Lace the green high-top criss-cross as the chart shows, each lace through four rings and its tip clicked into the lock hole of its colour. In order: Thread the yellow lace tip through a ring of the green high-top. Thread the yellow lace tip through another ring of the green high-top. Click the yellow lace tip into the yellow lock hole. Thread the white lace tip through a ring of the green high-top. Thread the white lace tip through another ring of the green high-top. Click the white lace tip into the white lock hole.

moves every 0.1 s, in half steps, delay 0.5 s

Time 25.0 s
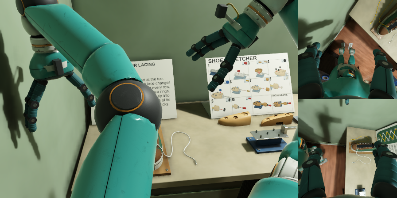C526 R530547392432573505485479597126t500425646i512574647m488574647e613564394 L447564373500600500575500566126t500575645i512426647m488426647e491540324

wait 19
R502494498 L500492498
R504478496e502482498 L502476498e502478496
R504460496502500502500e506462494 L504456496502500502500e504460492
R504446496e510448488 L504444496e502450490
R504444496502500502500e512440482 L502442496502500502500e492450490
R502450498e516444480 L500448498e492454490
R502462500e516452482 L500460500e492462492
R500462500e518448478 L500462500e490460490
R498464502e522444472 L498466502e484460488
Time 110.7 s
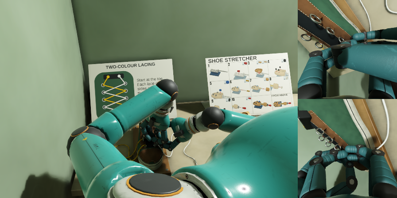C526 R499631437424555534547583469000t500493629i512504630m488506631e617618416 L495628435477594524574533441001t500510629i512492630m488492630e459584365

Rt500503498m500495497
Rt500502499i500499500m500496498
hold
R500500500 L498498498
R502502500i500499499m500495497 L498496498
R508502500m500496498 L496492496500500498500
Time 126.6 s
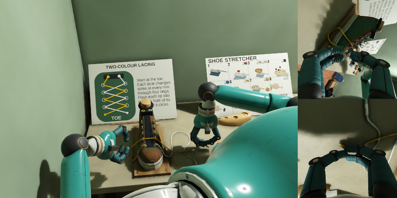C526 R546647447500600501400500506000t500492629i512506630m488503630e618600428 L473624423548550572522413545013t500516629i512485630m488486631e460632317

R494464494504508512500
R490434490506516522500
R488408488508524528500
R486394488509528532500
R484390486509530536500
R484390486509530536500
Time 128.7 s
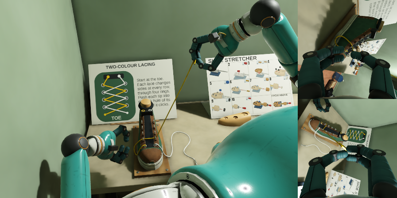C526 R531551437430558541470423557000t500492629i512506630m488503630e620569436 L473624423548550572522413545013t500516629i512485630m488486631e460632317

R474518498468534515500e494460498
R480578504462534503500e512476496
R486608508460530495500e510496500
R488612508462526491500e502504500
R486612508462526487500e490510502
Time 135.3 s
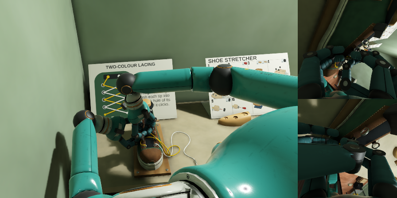C526 R490627439521596520559471575000t500492629i512506630m488503630e552568422 L483626443570554547539416538013t500516629i512485630m488486631e459615345

Li500505500m500505500
Lt500497500i500505500m500505500
Lt500497500i500505500m500505500
Lt500497500i500505500m500500499
Lt500496500m500499499
Lt500501500i500500499m500502499
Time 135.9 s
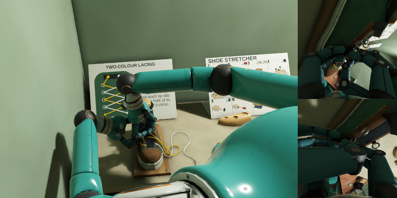C526 R490627439521596520559471575000t500492629i512506630m488503630e552568422 L484626443570554547539416537005t500512629i512489631m488490631e460615345

Lt500499499i500501499m500505499
Lt500497497i500503497m500507497
Lt500495496i500504497m500508496
hold
Lt500496498i500503499
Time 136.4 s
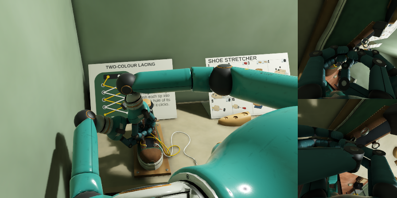C526 R490627439521596520559471575000t500493629i512506630m488503630e552568422 L484626443570554547539416537000t500507629i512495631m488491631e460615345

Lt500497499
L502498502500500500500
Rt500500499i500500499m500502500 Lm500508496
Rt500495500i500505500m500507501
Rt500492501i500508500m500511501
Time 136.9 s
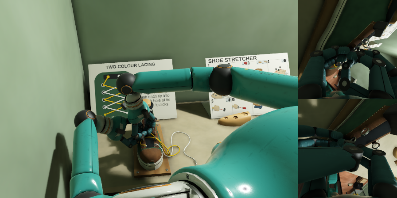C526 R489627439521596520559471575000t500493629i512506630m488503630e552568422 L484626443570554547539416538000t500506627i512497628m488492631e460615345

Rt500492502i500508501
Rt500492502 Li500503499
Rt500493502
Lt500497499
Rt500496502
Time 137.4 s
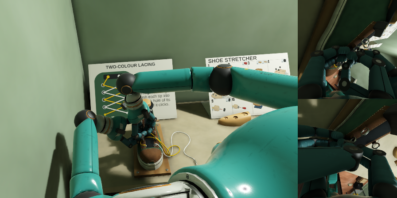C526 R490627439521595521559471575000t500491628i512508630m488506630e552568422 L484626443570554546539416538000t500506627i512498629m488493630e460615345

Lm500508496
R498500500
L502496502
R498500498t500498502
R500500498 L500498502
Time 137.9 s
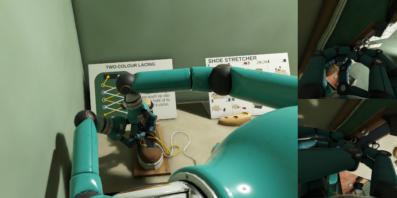C526 R489627439521596521559471575013t500484628i512514631m488514631e552568421 L484626443570554546539416538000t500506628i512498629m488493631e460615345

R502496498t500498502 L496498502
R506490494500498500500 L490500502500500500500
R510484490502496500500t500500501 L484502502t500497499m500506497
R512480488502488500500t500502499 L476506498498500502500t500499500i500501500m500504498
R512478486502482500500 L470506493496498506500m500503498
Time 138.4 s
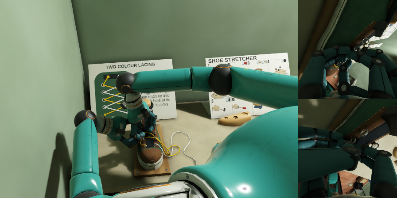C526 R489627439521596520559471575014t500483629i512514631m488514631e552567422 L484626443570554546539416538000t500506628i512498629m488493631e459615345

R508486488504478500500t500502499e516484512 L466506489488496516500
R504494494504476498500 L466508487482494524500
R502498498504476498500 L468508485480494526500i500501499
R500500498504476500500 L468510485478494528500
R500500496504476500500 L472506488478494528500
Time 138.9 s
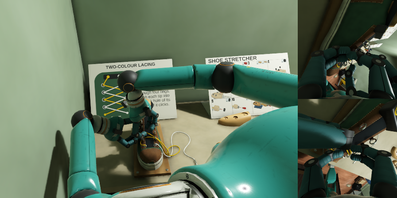C526 R491623437519595523554470578014t500483631i512514631m488514631e556565425 L480627443570555546540417539000t500507629i512498629m488495630e457614345

R502500496504476500500 L472508488478494528500
R502502498504476500500 L472510490480494528500
R500502498504476500500 L472512490480494528500
R500500496504476500500 L472516488478494528500
R500500496504476500500 L470520488478492528500
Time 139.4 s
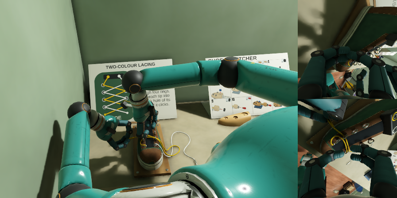C526 R492621436514594530537467587013t500484630i512514631m488514631e558564426 L471630439555574539553434553000t500507629i512498630m488495630e453609346

R502500496504476500500 L468524487480492528500
R502500496504476500500 L466528487480494528500
R500500498504476500500 L464534485478494528500
R500502498504478500500 L462538485480494526500
R500502498502484500500 L466540485486496518500
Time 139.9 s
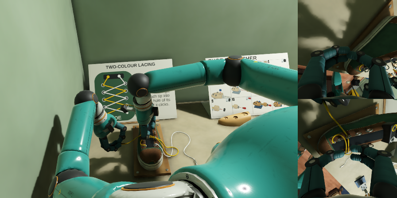C526 R492621435506593537514463592013t500484630i512514631m488514631e563563429 L462634435528593522564465569000t500507629i512498630m488495630e451601351

R500500498500490500500e504492502 L470536488492498510500
L476532490
L484526494t500498499m500502499
L490520496
L494512498
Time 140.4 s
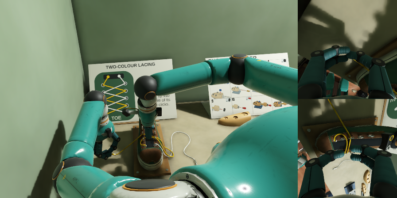C526 R492622434497591541494459591013t500484630i512514631m488514631e566563431 L452644431503600504564495577000t500507629i512498630m488495630e453597354

L496506498
hold
hold
hold
hold
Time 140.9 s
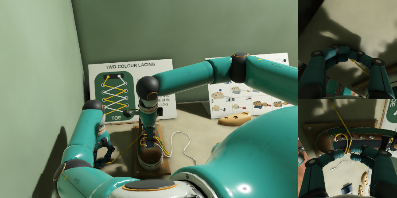C526 R492622434496591541491459591013t500484630i512514631m488514631e567562431 L447651429500600502564498577000t500507629i512498630m488495630e453599353

hold
L502500500
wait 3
R500504500
R500510502500502500500
R498518502500504500500
R498524502500504502500
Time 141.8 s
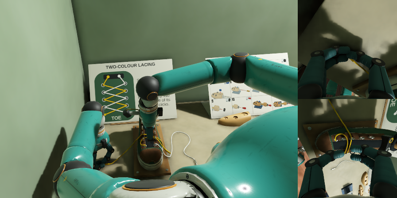C526 R492622434496591541491459591013t500484630i512514631m488514631e567562431 L447651429500600502564498577000t500507629i512498630m488495630e453599353

R498524504
R500520506
R500518506500502500500
R498514506
R498512506
R500512506
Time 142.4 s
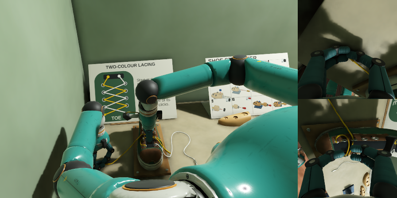C526 R491626434496591541494459591013t500484630i512514631m488514631e566565430 L447651429500600502564498577000t500507629i512498630m488495630e453599353

R500510504
R500506502
hold
hold
hold
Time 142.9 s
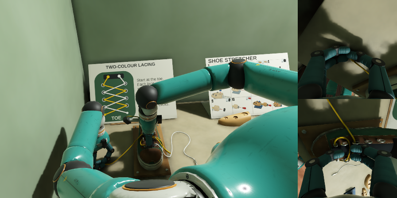C526 R491630436496591541494459591013t500484630i512514631m488514631e566567430 L447651429500600502564498577000t500507629i512498630m488495630e453599353

Lt500497498m500501500
hold
hold
R500504502t500505500i500496501m500495500
R500504504
Rt500505500i500496501m500495500
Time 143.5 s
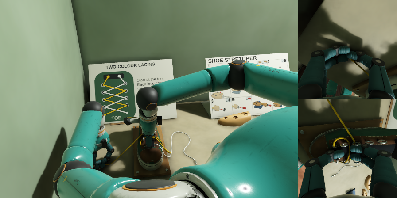C526 R491631436496591541495459591013t500484630i512514630m488514631e566568430 L447651429500600502564498577000t500507629i512498630m488495630e453599353

Rt500504499i500495500m500495499
Rt500504499i500495500m500495500
Rt500504500i500495500m500495500
Rt500504500i500495500m500495500
Rt500504500i500495500m500495500
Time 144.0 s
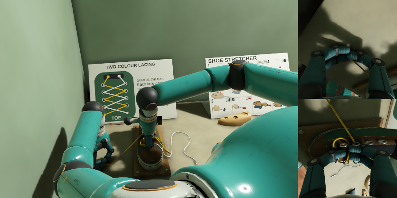C526 R491631437496591541494459591004t500489630i512511630m488510631e566568430 L447651429500600502564498577000t500506629i512497630m488495630e453599353

Rt500504500i500495500m500495500
Rt500505500i500495500
Rt500502498i500498498m500497498
Rt500505496i500496497m500495497
Rt500507494i500494496m500493495
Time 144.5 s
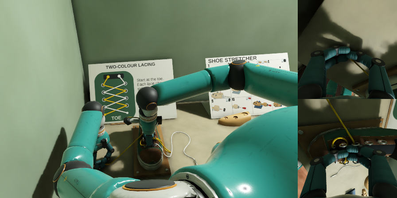C526 R491631437496591541495459591000t500494630i512505631m488504631e566568430 L447651429500600502564498577000t500506629i512497630m488495630e453599353

Rm500493496
hold
hold
R500500498
R500498496
R500492496
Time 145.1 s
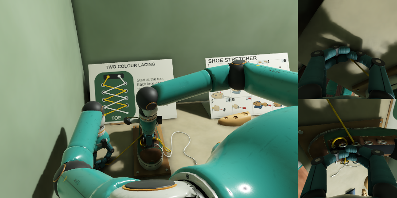C526 R491631437496591541495459591000t500495630i512502630m488504631e566568430 L447651429500600502564498577000t500506629i512497630m488495630e453599353

R500488496
R500486494
R500486492
R500482492
R502478490
R502476490
R500478490
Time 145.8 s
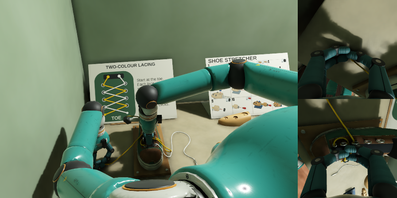C526 R491629436496591541494459591000t500495630i512502630m488503631e566567430 L447651429500600502564498577000t500506629i512497630m488495630e453599353

R500484492
R500492494
R500496498e498490500
hold
hold
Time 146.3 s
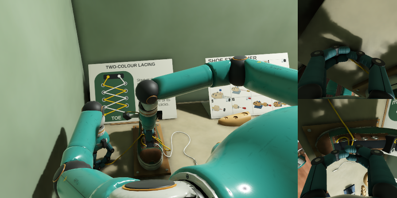C526 R491623433496591541494459591000t500495630i512502630m488503631e566564430 L447651429500600502564498577000t500506629i512497630m488495630e453599353

hold
hold
hold
hold
hold
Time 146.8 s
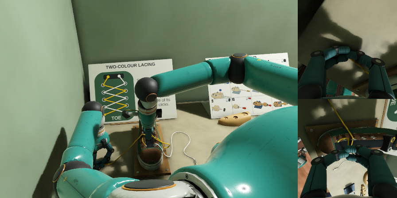C526 R491622433496591541494459591000t500495630i512502630m488503631e565562430 L447651429500600502564498577000t500506629i512497630m488495630e453599353

hold
R498500498500498498500
R492500498
R484498500500498498500
R476500500500494498500
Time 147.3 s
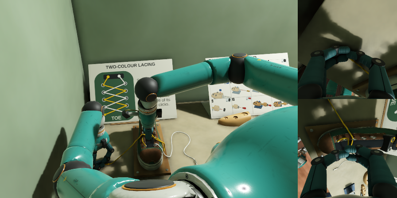C526 R491622433496591541494459591000t500495630i512502630m488503631e565562430 L447651429500600502564498577000t500506629i512497630m488495630e453599353

R474502494500486494500
R478502488500478492500
R486502484502472490500
R494502486502470488500
R498504486500470486500
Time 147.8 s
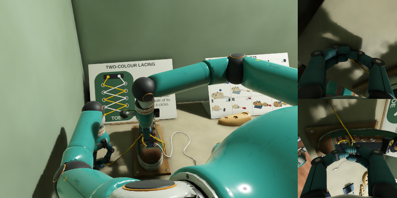C526 R488622432497591541491459591000t500495630i512502630m488503631e562562429 L447651429500600502564498577000t500506629i512497630m488495630e453599353

R502504486500470486500
R506504484502468486500
R508504486502468486500
R508506488500470486500
R510508490500470486500e502490502
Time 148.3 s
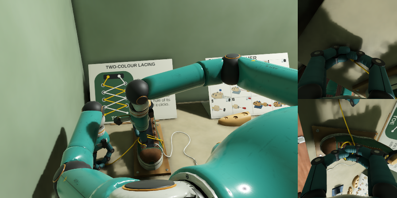C526 R485623429496591541464461585000t500495630i512502630m488503631e559561427 L447651429500600502564498577000t500506629i512497630m488495630e453599353

R510510494500470486500
R510510496500470486500
R510510498500470486500
R510512500502470486500
R512512502502470488500
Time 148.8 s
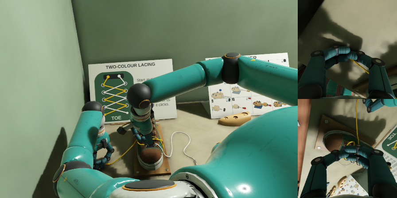C526 R487624425496591541436467569000t500495630i512502630m488503631e559560427 L447651429500600502564498577000t500506629i512497630m488495630e453599353

R512512502500472488500
R508508500500480490500
R504506500500488494500
R500502500500494498500
hold
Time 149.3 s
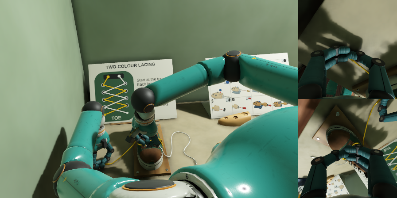C526 R490627425496591541415476547000t500495630i512502630m488503631e561559428 L447651429500600502564498577000t500506629i512497630m488495630e453599353

hold
hold
hold
Rt500505496i500497498m500495497 Lt500498499i500501500m500500501
Rt500499498i500503499m500501498 Lt500499500i500501500m500501500
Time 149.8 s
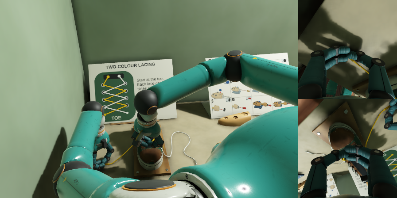C526 R491628425496591541409480537000t500495630i512502630m488503631e562559428 L447651429500600502564498577000t500506629i512497630m488495630e453599353

Rt500492500i500510500m500508499 Lt500502500i500498500m500498500
Rt500489501i500511501m500511500 L500500500t500503500i500497500m500497500
Rt500490501i500509501m500511501 Lt500505500i500495500m500495500
Rt500495500m500506501 Lt500509500i500490500m500491500
Rm500502500 Lt500515500i500483500m500484500
Lt500513501i500484500m500486500
Lt500509501
hold
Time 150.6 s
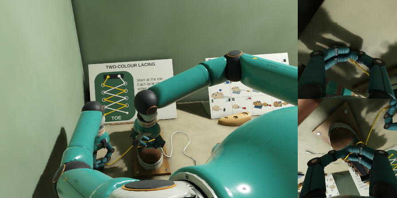C526 R491628425496591541409480537009t500486630i512512631m488512631e562559428 L447651429500600502564498577000t500509629i512495630m488493630e453599353

L500500500t500503501
hold
Lt500501500
Li500500501
hold
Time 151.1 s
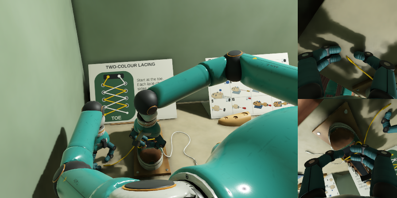C526 R491628425496591541409480537013t500484630i512514631m488514631e562559428 L447651429500600502564498577030t500524630i512477630m488477630e452599353

R502498500
R500500500 L500494500t500499500
R500504502 L500488500
R500506502 L502478500500514500500
R500508504 L506468500500538500500e488480502
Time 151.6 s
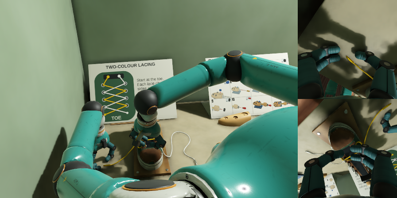C526 R491628425496591541409480537013t500484630i512514631m488514631e562559428 L447651429500600502564498577032t500526630i512476631m488477630e452599353

R500500500498492498500 L508468502500566500500e486474502
R500486494496482492500 L510476502500590498500
R502476492492464484500 L512486500498602498500
R506472492486440476500 L510488500498604498500
R514474496484426474500e522472510 L508490500500606498500
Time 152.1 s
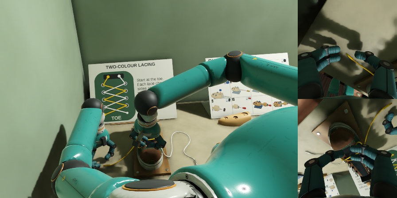C526 R491630425496591541409480537013t500484630i512514631m488514631e562560428 L447646429500600502574499568031t500525630i512476631m488477630e451597353

R522480504482422476500e530476512 L508494502500606498500
R528488510484420478500 L510496502500606498500
R528492512486418480500 L512498502500606498500
R530496512490418484500 L512504500498606500500
R528494512492416488500 L510500500500604500500
